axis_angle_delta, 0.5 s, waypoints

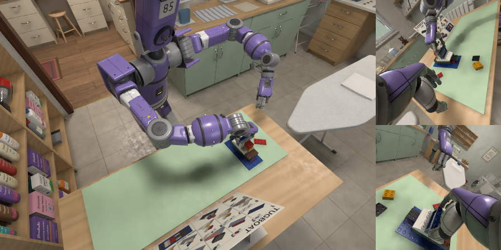R 549 106 975, 0 0 -100, 21 98 0, 38, tips 16 10 124, 15 82 125, 6 45 63, -10 43 55. L 480 336 1001, 0 0 -100, -59 81 0, 46, tips 16 -16 124, 24 -77 126, 6 -77 125, -10 -41 66. Base. Camera 733 -429 1729, -45 42 -79, 71 71 -3

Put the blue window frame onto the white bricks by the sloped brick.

right position: 0.2 0.1 0.2; rotation: -0.75 0.64 0.16 0.2; gripper: 2.3; thumb: 0.2 3.3 -0.6; index: 0.3 -3.0 -0.6; ring: 0.0 0.0 0.0
left position: 0.1 0.0 0.0; thumb: 0.0 0.0 0.0; index: 0.0 0.0 0.0; middle: 0.0 0.1 0.0; ring: 0.0 0.0 0.0
